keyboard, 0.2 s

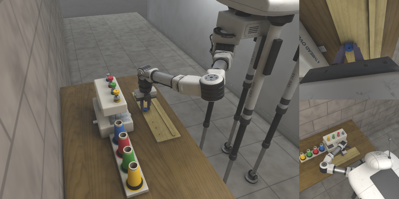R -21 746 961, -1 100 1, 94 0 33, 25. Base. Camera 775, 0 58 81, 100 0 0

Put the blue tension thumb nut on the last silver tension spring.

> a2 r17 x25
